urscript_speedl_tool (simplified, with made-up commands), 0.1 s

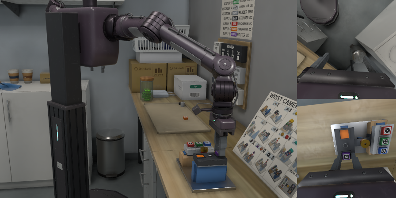R 245 415 951, 0 100 0, -14 0 99, 31. L -354 309 2068, 0 100 0, -74 0 67, 110. Base. Camera 1284, 0 24 97, 100 0 0

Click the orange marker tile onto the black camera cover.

right: speedl(in_tool([0.000, 0.012, -0.067, 0.00, 0.00, 0.00]), a=5)
right: rq_move(172)
left: speedl(in_tool([0.000, 0.000, 0.000, 0.00, 0.00, 0.00]), a=5)
left: rq_move(0)
set_base([0.000, 0.000, 0.00])
